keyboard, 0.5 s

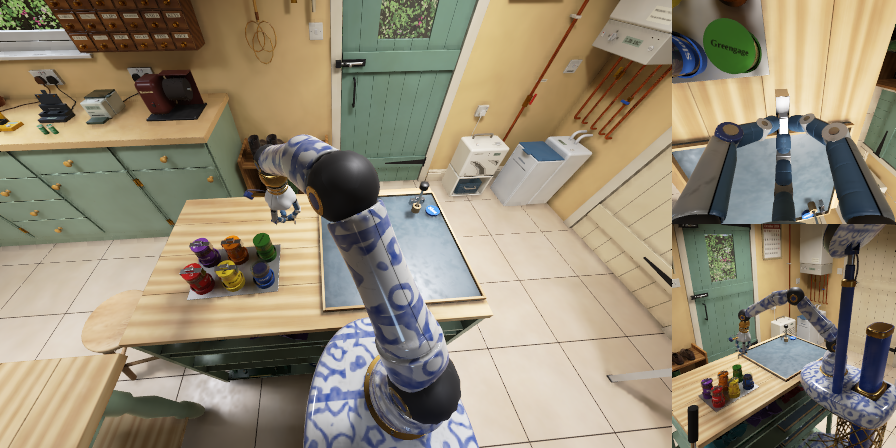R -168 587 528, -3 99 16, 47 -13 87, 11, tips 0 -14 146, 12 6 146, -12 6 146. Base. Head -4 50. Camera 743, 0 76 64, 100 0 0

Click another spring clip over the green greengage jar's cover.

> a72 r2 s51 q4 x11 thumb 0 -1 1 index 2 0 1 middle -1 1 1
